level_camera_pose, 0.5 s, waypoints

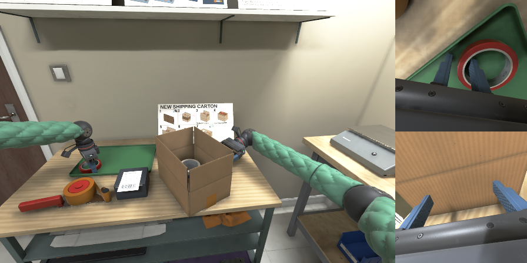R 97 474 702, -81 20 -55, -56 0 83, 108. L -508 553 712, 0 100 1, -70 0 71, 32. Base. Camera 572, 0 44 90, 100 0 0
R524619426419520445444500583108 L373638428500600501430500571032 B500500500

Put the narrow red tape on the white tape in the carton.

L373638428501600500430500572008
